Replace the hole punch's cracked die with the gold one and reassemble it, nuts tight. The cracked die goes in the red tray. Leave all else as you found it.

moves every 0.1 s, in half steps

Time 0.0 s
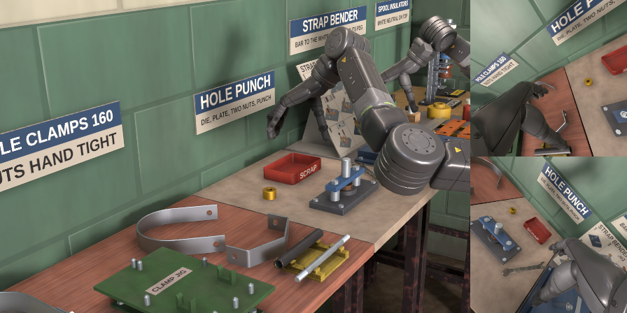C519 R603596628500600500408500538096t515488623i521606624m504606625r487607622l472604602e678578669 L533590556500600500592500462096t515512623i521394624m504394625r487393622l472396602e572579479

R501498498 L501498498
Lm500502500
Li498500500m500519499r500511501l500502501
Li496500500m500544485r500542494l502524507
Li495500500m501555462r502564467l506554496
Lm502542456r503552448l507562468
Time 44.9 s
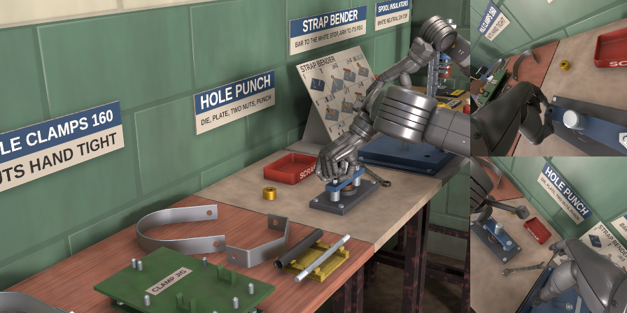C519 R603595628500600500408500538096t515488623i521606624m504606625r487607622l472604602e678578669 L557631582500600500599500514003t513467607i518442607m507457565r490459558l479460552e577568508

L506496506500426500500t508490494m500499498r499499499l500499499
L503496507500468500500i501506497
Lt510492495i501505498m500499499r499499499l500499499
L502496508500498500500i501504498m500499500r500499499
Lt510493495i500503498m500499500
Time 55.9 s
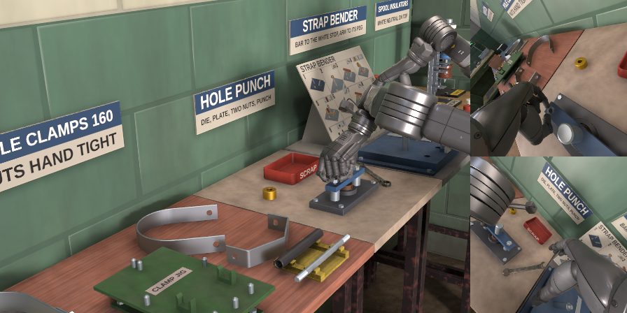C519 R603595628500600500408500538096t515488623i521606624m504606625r487607622l472604602e678578669 L558631582499600500589501545002t511466607i519443606m506455563r490458556l478458551e580568516

L502496508500496500500t507495497i500503499r500499500
L502498508501484498500t503498499i501501500r500501500
L502500508501480498500t500501500i501500500
L500500507499524497500t500502500i500499500r500501500e497496491
L498502506498580499500t502503500i500498499
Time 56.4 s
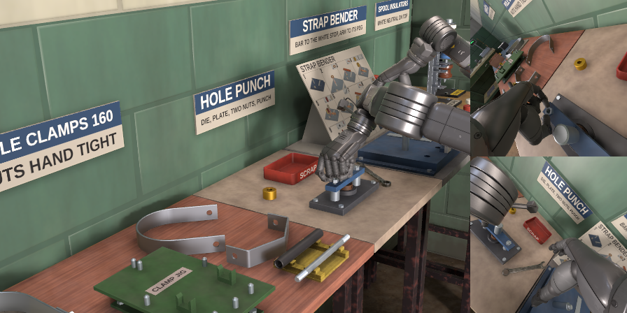C519 R603596629500600500408500538096t515488623i521606624m504606625r487607622l472604602e678578669 L558631584499600500592501540005t509467607i519440607m506455562r490458556l478458551e580568517

L498502499498614499500t502503500i500498499e473486406
L501500496501620498500t502506501i499495499m500501502r500501502l500501501
L501500496501620498500t505506502i499494501m500501506r500503503e476508394
L501500498501618498500t506504500r500501506l501502505
L500498500500610500500t505500499i499498501m500500506r500501504l501501504e486524422
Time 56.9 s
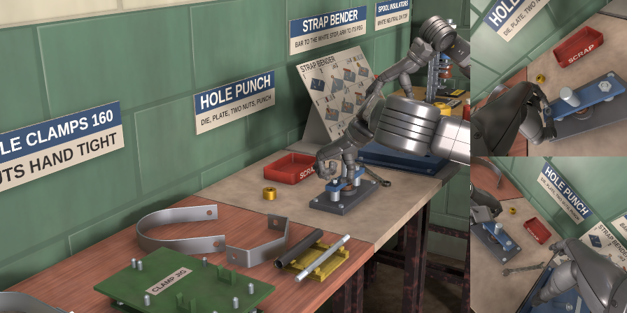C519 R603595628500600500408500538096t515488623i521606624m504606625r487607622l472604602e678578669 L557631584500600500582500443014t515474607i518434607m506456568r491460560l478460554e574568493

L500498500500602500500m500500506r500500503l501502504e490526439
L500496500503592499500m500500505r500500502l501502503
L498500499501588498500r500500502l500501503
L497496501503584499500m500500502r500500502l500500502
L500500500503576499500t501495500i501505500r499500503l500499502
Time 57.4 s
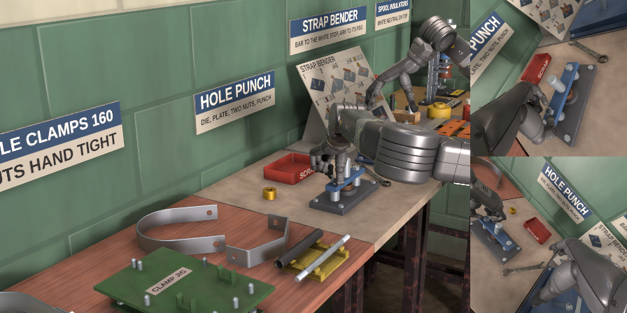C519 R603596628500600500408500538096t515488623i521606624m504606625r487607622l472604602e678578669 L557631584500600500518500402013t517473606i517434608m506456574r491460564l479462558e572577483

L501500498502560501500
L503500499500538500500
L503498499500518500500t500499500i500504500
L501498498500488500500t500500499i500502499m500500499e503486499
L502498497500452500500t500496497i500504497m500500497r500499498l500500498
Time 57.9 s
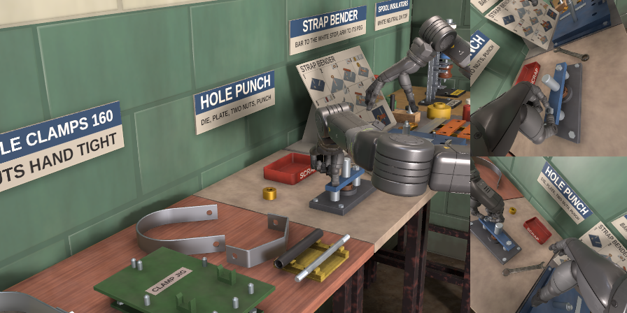C519 R603595628500600500408500538096t515488623i521606624m504606625r487607622l472604602e678578669 L557632584500600500503500400006t517470606i518440607m506457574r490460566l479461559e571583484

L501496496500426500500t501492496i502507496r500500497l501500497e513434492
L503496495500418500500t501491496i501507496m500500497
L502496497499418502500t502490496i502510496m500500497r500500497l501499497e509460515
L504496498500416500500m500500497r500500497
L506496499500406500500m500500497l500500498
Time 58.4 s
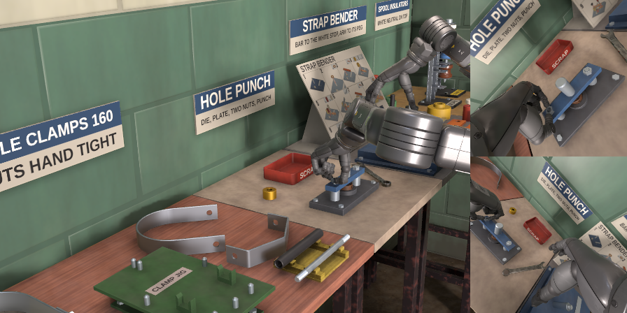C519 R603596628500600500408500538096t515488623i521606624m504606625r487607622l472604602e678578669 L557631583501600500567500426004t515468607i519440607m506456569r490460561l479460555e573571485

L506496499500396500500i501510495m500500497r500499497l500500498
L508496503499386502500
L508496503499380502500t505490495m500500497r500499497l500499498e522480610
L506496502499378502500e529486617
L506496502499380502500
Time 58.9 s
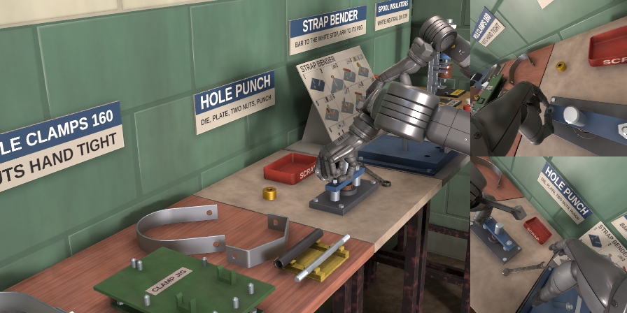C519 R603595628500600500408500538096t515488623i521606624m504606625r487607622l472604602e678578669 L557631582500600501599500516003t513467607i518442607m506456565r490459558l478459553e577566506

L506496506497408501500t507490494m500499498r500499498l500499498
L505496508498452499500
Lt509491494i501506497r500499499
hold
Lt510492495i501505498r500499500
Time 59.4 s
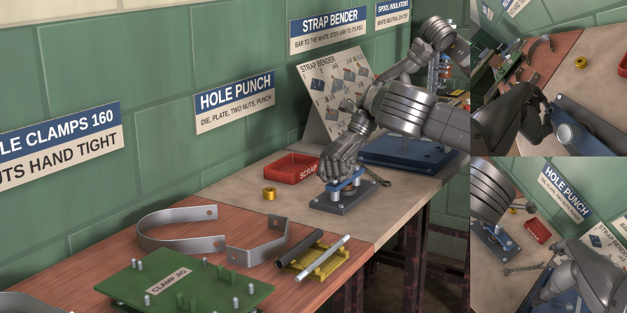C519 R603595628500600500408500538096t515488623i521606624m504606625r487607622l472604602e678578669 L558631582500600500589500546002t511466606i519442606m506455563r490458556l478459551e580568517

L500496507500496500500t507495498i500504499
L500496507500484500500t502499499i500501499
L502498508500484500500t500501500i500499500r500501500
L500500507501530498500t501502500e495492485
L498500503501584498500t502503501i500498500
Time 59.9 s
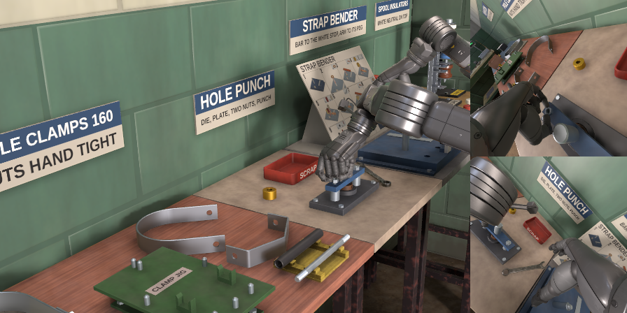C519 R603596629500600500408500538096t515488623i521606624m504606625r487607622l472604602e678578669 L558631584500600500592500538005t510467607i518440607m506455563r490458556l478459551e581567517

L499500497499614497500t501504501
L499500494500620500500t502506501i499495500m500501502r500500502l500501501e472500396
L499500497500620500500t505506500i499494500m500501506r500500504l500501503
L500498500500618500500t505503499m500502507r500501503l501503504
L500500500501610498500t504500499m500501507r500501506l501501505e485526416
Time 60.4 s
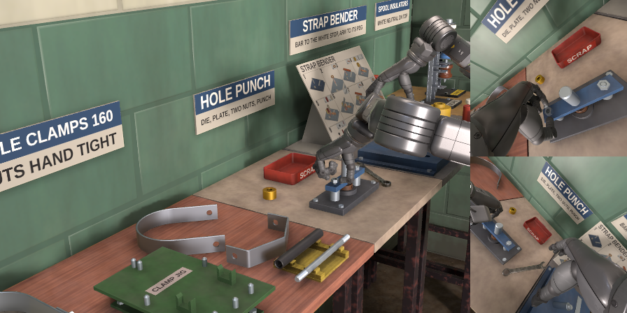C519 R603596628500600500408500538096t515488623i521606624m504606625r487607622l472604602e678578669 L557631584500600499586500449014t515474607i517434607m506457568r490459559l478460553e574569493

L498500499503600499500t502498499m500500505
L498498499503592499500i500500501m500499504r500500504l501500503e492528457
L500496500502586501500t501499500l500500502
L500496500502584501500t501500500r500500502l500500503
L500502500501572498500t501496500i500505500l500500502
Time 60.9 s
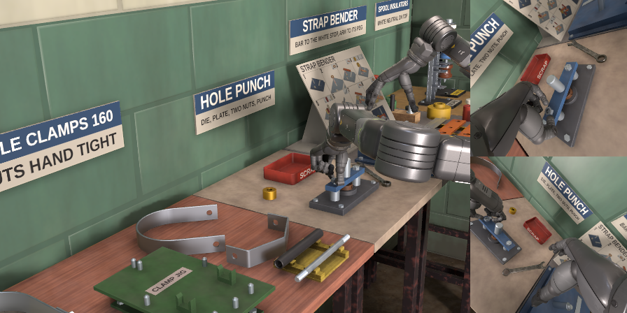C519 R603596628500600500408500538096t515488623i521606624m504606625r487607622l472604602e678578669 L557631584500600500517500401012t517472606i517433608m506457574r490459565l479461559e572577483

L498500499501558498500
L501498498500536500500t501496500i501505500
L504498498t500497500i501505500
L504496498500484500500t500501499i500501499
L502498497500450500500t500498498i500504498m500500498r500500498l500500498e508456488
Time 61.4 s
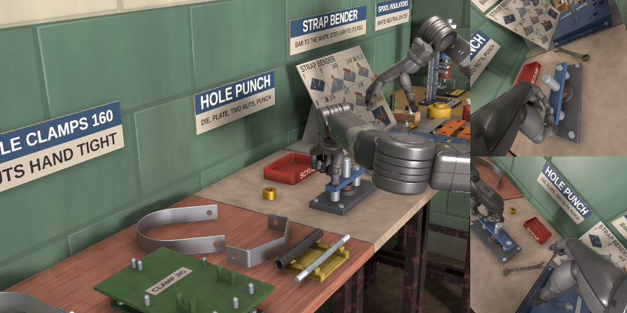C519 R603596628500600500408500538096t515488623i521606624m504606625r487607622l472604602e678578669 L557632584501600500504500400006t517470606i518440608m506457574r490460566l479461560e571582484

L502496497499426502500t501493496i501506496m500500497r500500497
L502496497499418502500t501491496i502508495m500500497l501500497
L502496497500418500500m500500497r500500497l501499497e509464520
L502496497502416501500t503490496i502511495m500500497r500500497
L504496498502404501500m500500497l500500498
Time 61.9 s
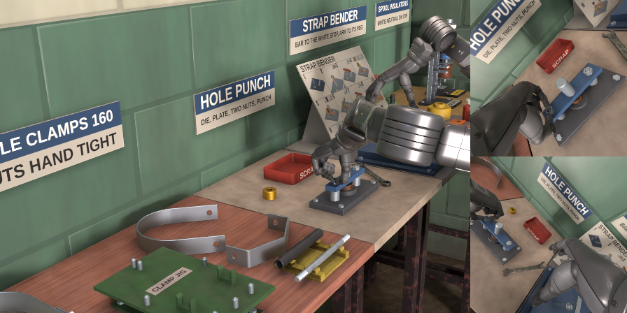C519 R602596628500600500408500538096t515488623i521606624m504606625r487607622l472604602e678578669 L557631583500600500569500427004t515468606i519440607m506456569r491459561l479460555e573570486

L506496499500394500500t504490495m500500497r500500497l500500498
L508496503500386500500
L508496503499382502500m500500497r499499497l500499498e525482609
L506496502497380501500e527492613
L506496502498380499500t506490494m500500497l500499498
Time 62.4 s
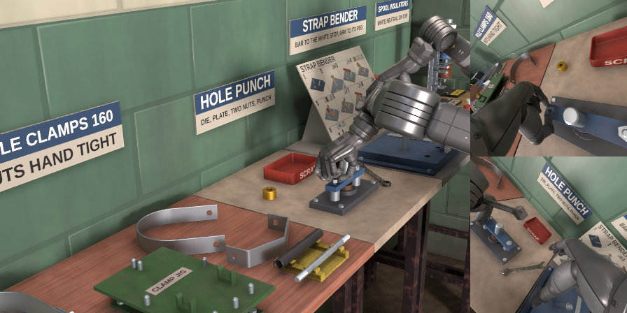C519 R603595628500600500408500538096t515488623i521606624m504606625r487607622l472604602e678578669 L557631583500600500600500508004t513467607i519441608m506456565r490459558l479460553e578565507

L505496503500412500500
L503496507499456502500t508490494i501508496m500499498r500499499l500499499
hold
Lt510492495i501506497m500499499r500499499l500499499
Lt510493495i501505497r500499499
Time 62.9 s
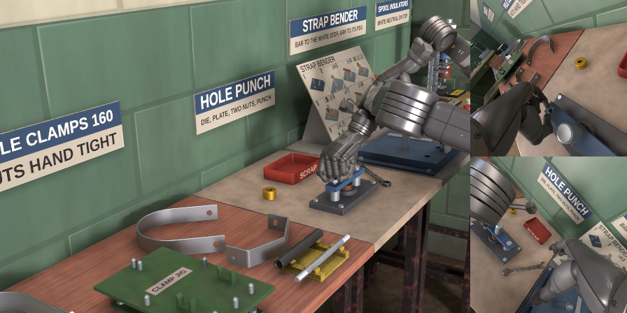C519 R603595628500600500408500538096t515488623i521606624m504606625r487607622l472604602e678578669 L558631582499600500589501546002t511466607i519442607m506455563r490458556l478458551e580567517

L500496507501504498500t507495498i500503499
L500498507501514498500t502499500i500501500r500500501
L500498507501520498500t500501500i500499500r500501501l500501501
Lt500502500
L502500504498506499500t501503500i500498500
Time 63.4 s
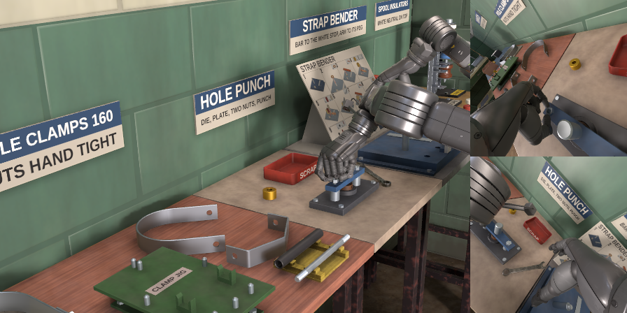C519 R603596628500600500408500538096t515488623i521606624m504606625r487607622l472604602e678578669 L558631583499600500593501537005t510468607i519440607m506455562r490458557l478459551e580567515

L502500501t501503500i499498500
Lt502506500i499494500m500501503r500500502l501500501e503494502
Lt504505500i499493500m500501506r500500504
Lt505502500r500501503l501502505
L502498497i500498500m500500506r500503504l500501504
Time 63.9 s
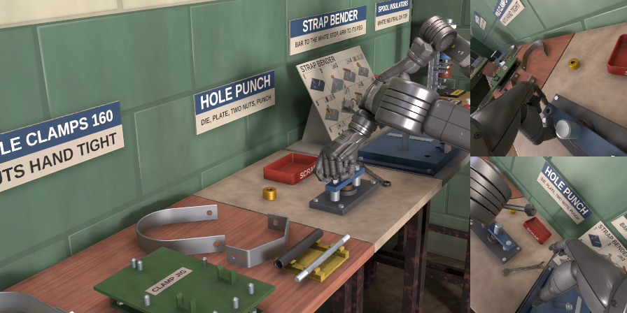C519 R603596628500600500408500538096t515488623i521606624m504606625r487607622l472604602e678578669 L558631584500600500593501536014t514474607i517433607m506456567r490459560l478459553e580566515

Lt503499499m500500506r500502504
L501498498500510500500i500501500m500500505l500500502
L499498497500538500500
L498498496501564498500t501500500r500499502l500500502
L498498496503578499500m500500501
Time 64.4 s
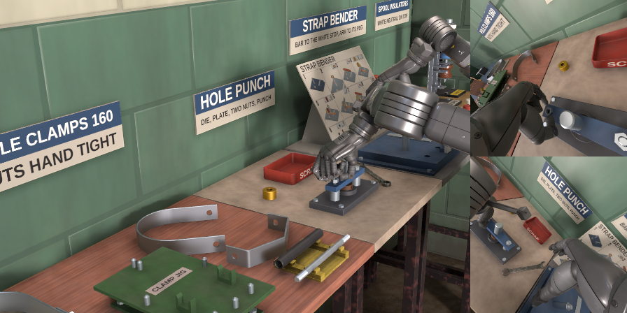C519 R603596628500600500408500538096t515488623i521606624m504606625r487607622l472604602e678578669 L557631584500600499600500507013t517473606i517434607m506456574r490460565l478460558e578566509

L499500497502580501500e480502428
L501500498500580500500r500500501l501500501
L500498500500574500500r500500501
L501498498501556498500
L499498497502536501500l500501501e495506471
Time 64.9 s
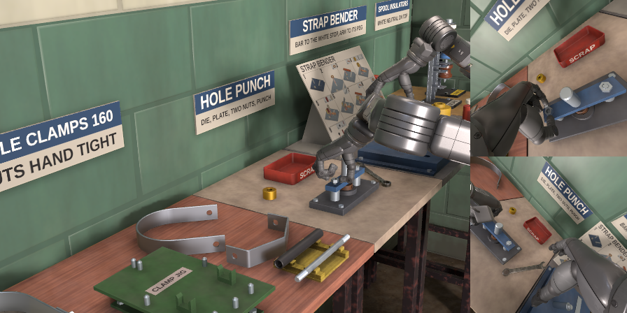C519 R603596628500600500408500538096t515488623i521606624m504606625r487607622l472604602e678578669 L557631584500600500586500450013t517473606i517434607m506456574r490460566l479460559e574568493

L499498497502518501500
L501498498
hold
Lt500496500i500503500
Lt500495500i500505500
hold
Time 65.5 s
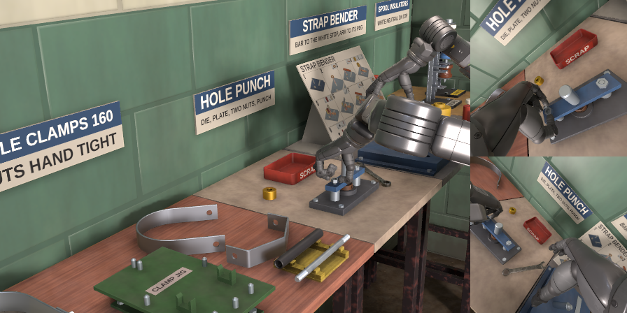C519 R603596628500600500408500538096t515488623i521606624m504606625r487607622l472604602e678578669 L557631584500600500584501445009t518470606i518436608m506456574r490460566l478461560e574568492

Lt500499500i501505500
Lt500502500i500501500
Lt500499499i500502499m500500499r500500499l501500499
Lt501494497i501505497m500500497r500500497l501500497
Lt501488495i502510495
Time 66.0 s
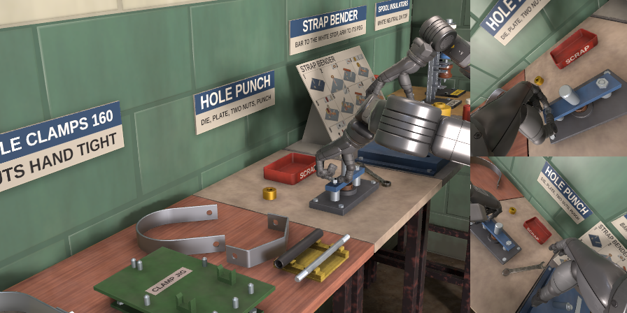C519 R603596628500600500408500538096t515488623i521606624m504606625r487607622l472604602e678578669 L557631584500600500584500446006t518469606i518440607m507456573r490460565l479461559e574568492

Lm500500497r500500497l501500497
Li502509496m500500497r500500497l501500497
Lt501489495m500500497r500500497
Lm500500497r500500497l500500498
L501498498500498500500i501510495m500500497r500500497l500500498
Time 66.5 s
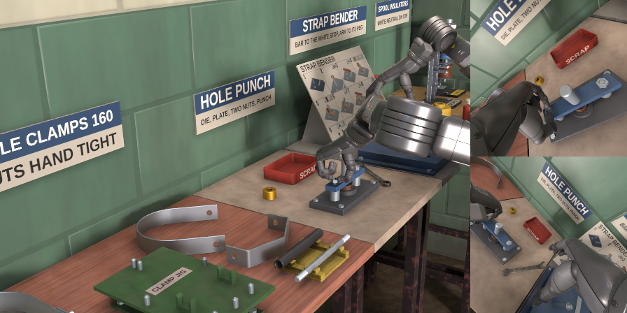C519 R603596628500600500408500538096t515488623i521606624m504606625r487607622l472604602e678578669 L557631584500600500584501446004t518468606i520441607m507456568r490460561l479461555e574568491

hold
Lm500500497r500499498l500499498
hold
hold
L499498497500486500500m500499498r499499499l500499499
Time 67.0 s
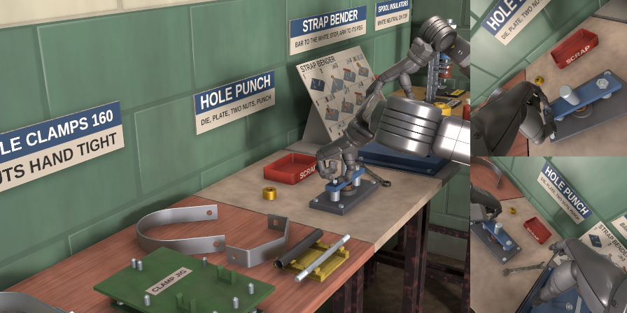C519 R603596628500600500408500538096t515488623i521606624m504606625r487607622l472604602e678578669 L557631584500600500585500447004t518468607i519441607m507456564r491460558l479460552e574568492

L499496497500470500500
L501496498500462500500
L501494498500462500500r500499499l500499499
L501494496500474500500
hold
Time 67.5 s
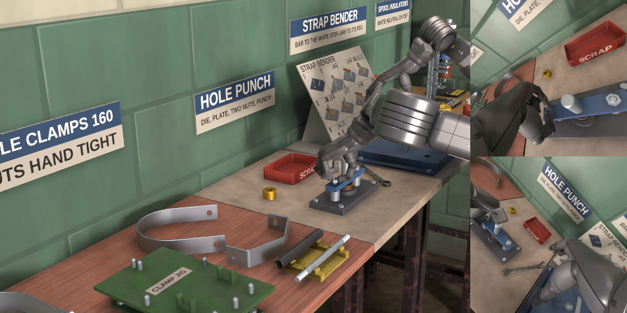C519 R603596628500600500408500538096t515488623i521606624m504606625r487607622l472604602e678578669 L557631584500600500595500470005t515467607i519440608m507455563r490458556l478458551e575567498

Lt504490494r500498499
hold
hold
L501500498t500495497i500505497r500501500
L500502500500506500500t498500500i501500500
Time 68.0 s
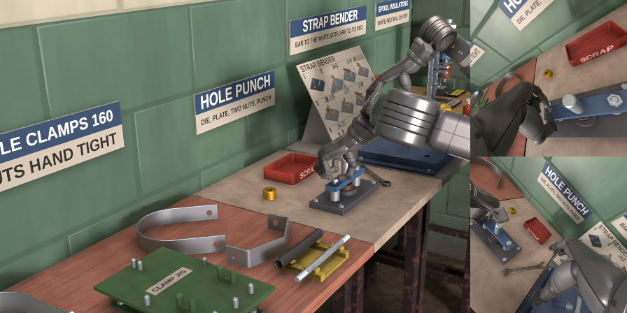C519 R603596628500600500408500538096t515488623i521606624m504606625r487607622l472604602e678578669 L557631584500600500596500471005t518468607i518441608m507455563r490457556l478458551e575567498

L500502500500538500500t498501500i501499500e495502471
L500502500500574500500t498502500i500498500
L499502497501596498500t499503500i499497500
L499502497501600498500t499503501i499497500
L498500499502596501500t500505500i499495500m500501504r500501502l501502502e490538453
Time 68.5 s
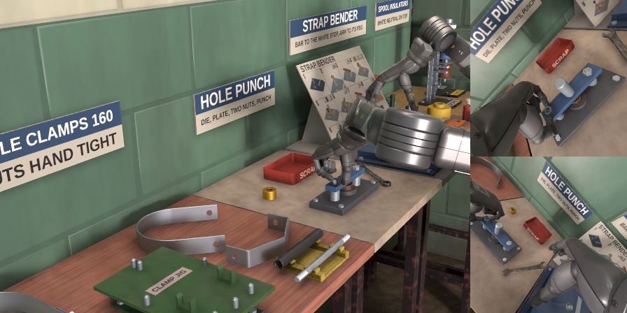C519 R602596628500600500408500538096t515488623i521606624m504606625r487607622l472604602e678578669 L557632584500600499557499418010t516471607i518437608m507455563r490458556l478458551e573572486

L499500502502588501500t501502500i499499500m500501509r500502506l500502505
L502498501503574499500t502495499i500505500m500501511r500502510l501502509
L503500499501558498500t501495500i500505500
L501498498500536500500t501495500i501505500
Lt500500499i500501499l500500501
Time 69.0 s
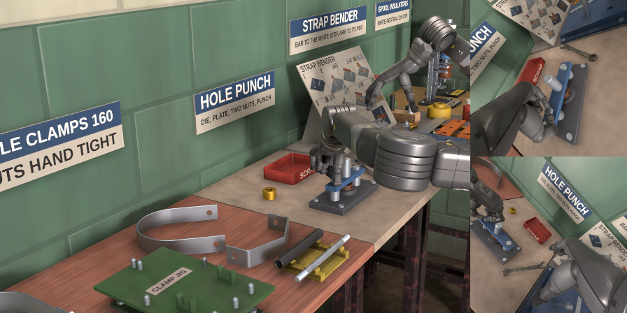C519 R603596628500600500408500538096t515488623i521606624m504606625r487607622l472604602e678578669 L557632584501600500511500401006t517469607i518440608m507457574r490460566l479461560e571581483

L501498498502484501500t501497498i501504498m500500498r500499498l500500498
L502498497500450500500t500493496i501506496m500500497r500500497
L503498495500426500500t501491496i502507496m500500497r500500497l501500497
L503498495499412502500t501491496i501509496m500500497r500500497e505472518
L502496497499406502500t503490496i502510496m500500497r500500497l501499497
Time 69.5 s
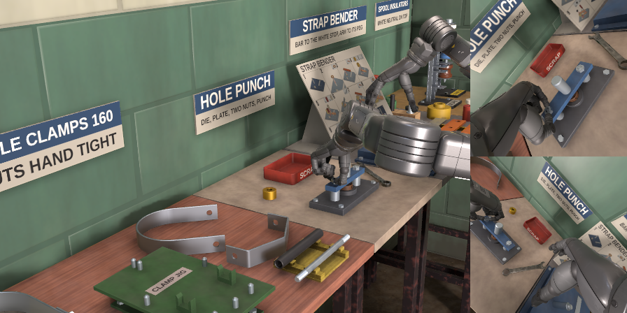C519 R603596628500600500408500538096t515488623i521606624m504606625r487607622l472604602e678578669 L557632584500600499558500418003t515467606i518441607m507457570r490460562l479461557e572575484

L502498497500396500500i501511495m500500497r500500497
L507496500502388501500m500500497r500500497l500500498
L511496502500382500500i501508496m500500497r500500497l500500498
L509496504500378500500m500500497l500500498e522484612
L510496507499394502500
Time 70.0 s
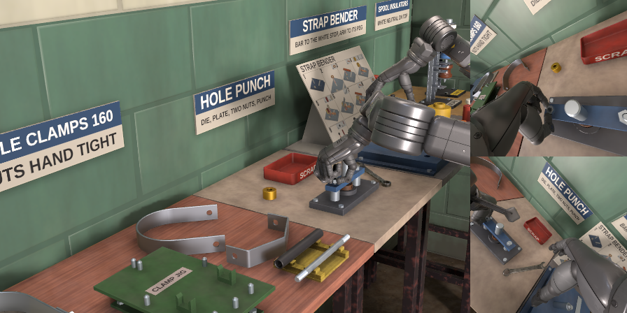C519 R603595628500600500408500538096t515488623i521606624m504606625r487607622l472604602e678578669 L557632582500600501600500503001t514466606i519444607m507457566r491460558l479460553e575571502

L506494509499430502500t506494497i501505498m500500497r499499498l500499498
L505492508498464499500t506496498i501504498m500499498
L503492507498482499500t507497498i501503498
L503492507498490499500t506498498i500502498m500499499r500498499l500499499
Lt506499499i500501499m500499500r500498500l500499500
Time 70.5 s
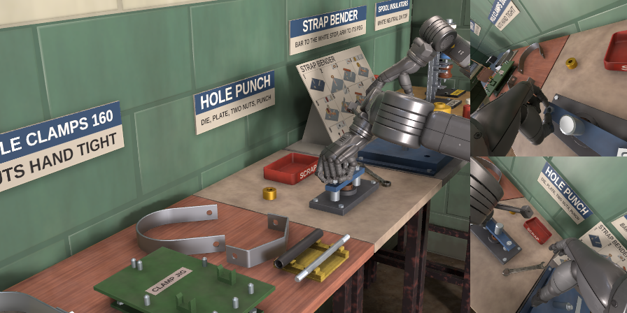C519 R603596628500600500408500538096t515488623i521606624m504606625r487607622l472604602e678578669 L558631582499600500596501529002t515466606i518442608m507455563r490459556l478459551e577571512

Lt506500499m500500501r500499501l500500501
Lt504499498i500503498m500500502r500500502
Lt504497497i501506497m500500501r500500501
L499496504501500498500t503496498r500499499
Lt501498499i500502499r500500499
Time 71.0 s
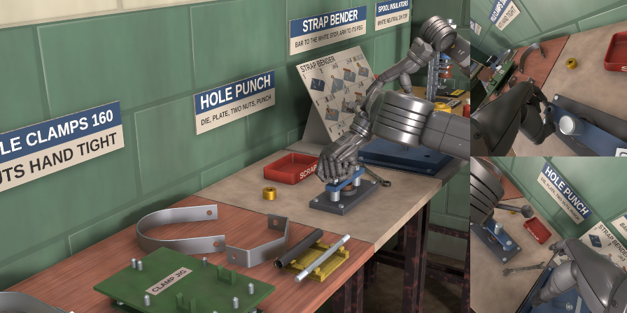C519 R603596628500600500408500538096t515488623i521606624m504606625r487607622l472604602e678578669 L558631583499600500596501529004t516467607i518441608m507455565r490458557l478459552e577571512

L499498504501504498500t500500501i500499500
L499500504500524500500t501501500i500498500
L501500503498550499500t501502500i500498500
L499502497498568499500t501502499i500498500e485498442
L501500496501572498500t500505501i499495500r500500501
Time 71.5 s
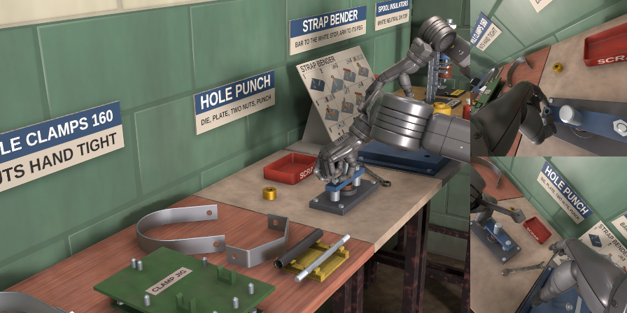C519 R603596629500600500408500538096t515488623i521606624m504606625r487607622l472604602e678578669 L557632584499600500600501501008t516469607i518438608m507455565r490458557l478459552e576570506

L501500496501562498500t500505500m500501504r500500503l500500502
L501500498500546500500t501504499m500501507r500501504l500500503
L500498500500526500500t501500499i500499499m500501507r500501502l500501503
Lm500500505r500502504
Lm499500503l501502504
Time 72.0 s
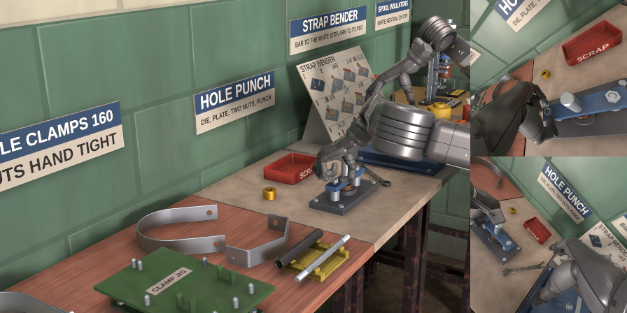C519 R603596628500600500408500538096t515488623i521606624m504606625r487607622l472604602e678578669 L557632584500600500594500467013t517473607i517434608m507456572r490460562l478460556e573572497

hold
Lr500500502
L502498497500494500500m500500501r500500502l500500502
L502500497500478500500e505494522
L502500497500468500500t500496500i500504500r500499501
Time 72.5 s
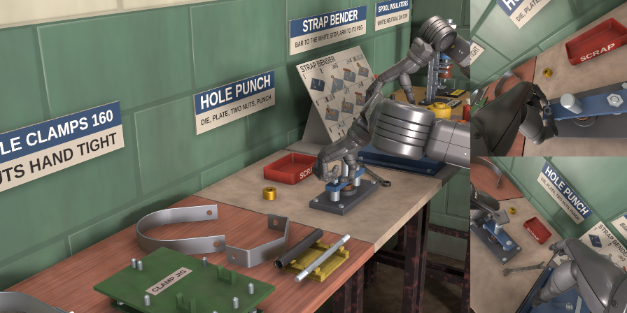C519 R603596628500600500408500538096t515488623i521606624m504606625r487607622l472604602e678578669 L557632584500600500596500472012t517473606i517434607m506457574r490460565l478461560e574571498

L501498498500476500500t500495500
L501496498502488501500i500505500
Li500505500
L501498496500500500500t500502500i500501500
L499496497t500499498i500502498m500500499l501500499
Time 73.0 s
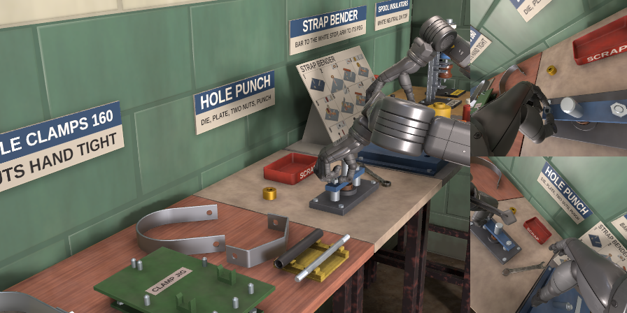C519 R603596628500600500408500538096t515488623i521606624m504606625r487607622l472604602e678578669 L557632583500600500599500484007t517469607i518439608m506457574r490460566l478461560e574571501

L501494498t501495496i501506496m500500497r500500497l501500497
L501492498t501489495i502510495
L501492498m500500497r500500497l501500497
Li502510496m500500497r500500497l501500497
Lt501491497m500500497
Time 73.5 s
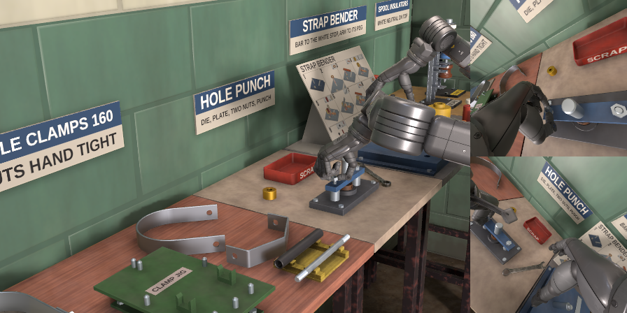C519 R603596628500600500408500538096t515488623i521606624m504606625r487607622l472604602e678578669 L557631584500600500599500483003t518466605i519440607m506457570r490460562l480461556e575570501

Lm500500497r500500497l500500498
Lm500500497r500500497l500500498
hold
Ri499500500m500496500 Lm500500497r499499498l500499498
Ri497500500m500476497r500484501l500495502
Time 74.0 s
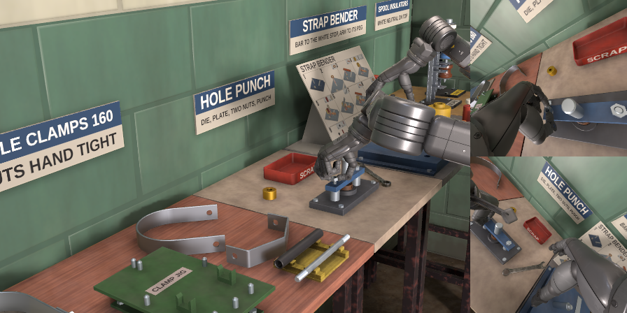C519 R603596628500600500408500538096t515488623i521606624m504604625r487606622l472604602e678578669 L557631584500600500599500483003t518466605i519440608m506457565r490459558l479460553e575570501

Ri496500500m501449480r500456492l502471507
Ri495500500m502445456r502438465l506442491 Li502511494m500499498r500499499l500499499
Rm502465456r503452448l507441463
Rm501487473r502478457l505466455
Rl501493468 Lr500499499l500499499
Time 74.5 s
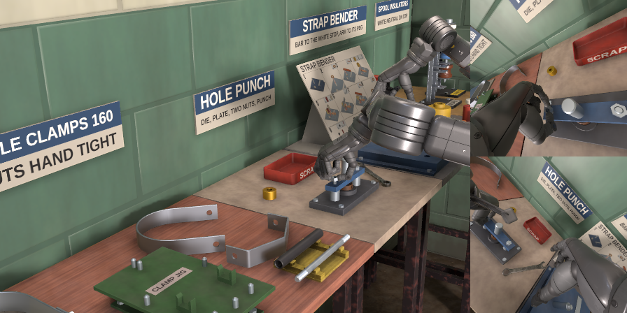C519 R603596628500600500408500538072t515488623i515605624m506545579r490540574l479538574e678578669 L557631584500600500599500483003t518466605i520441608m506456563r490458557l478459552e575570501

Rm500499495r500500495l500501489
Rr500500498
Rr500500498l501500498
Rt500501500i500496501r500500497l500500497
Rt500506502i500488502 L502488497t501493497i500510494m500499500r500499500
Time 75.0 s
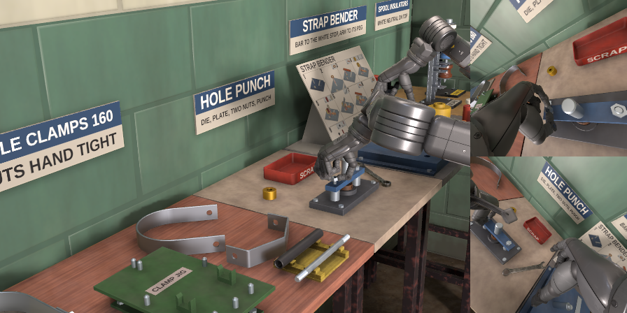C519 R603596628500600500408500538070t515489623i515603624m506544575r490540567l479539561e678578669 L557631584500600500599500483003t518466606i520441608m506456563r490458556l478458551e575570501

Rt500511501i500483497 L502474497i500509495
Rt500514501i500486495 L494466487500504500500t501494498
Rt500512498i500489488 L484470470500508500500
Rt500509493i501489485 L473480447500516500500i501508495e495492435
Rt500510487i501489489 L463492428500522500500e495500413
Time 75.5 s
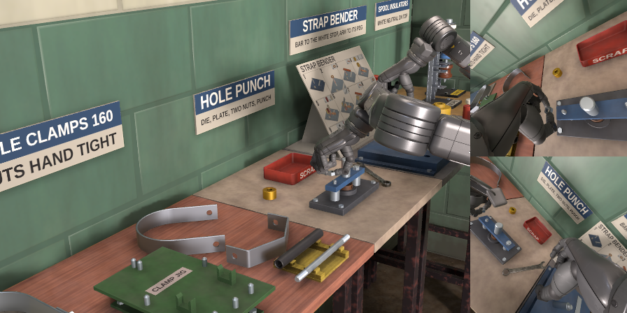C519 R603596628500600500408500538042t515506623i515581613m506544574r490540566l478539560e678578669 L555625579500600500598500478004t518467606i519441608m506455563r490457556l478458551e574568494

Rt500510484i501490494 L460508422500524500500e494514406
Rt501510488i501491499 L463524428502522501500e496526414
R498502496500504500500t501512494i501495500 L473544449500516500500e496532440
R493504493500508500500t501511498i500495500 L485558471500510500500e495534468
R486510489500514500500t500504500i500497500 L496568488e492538490
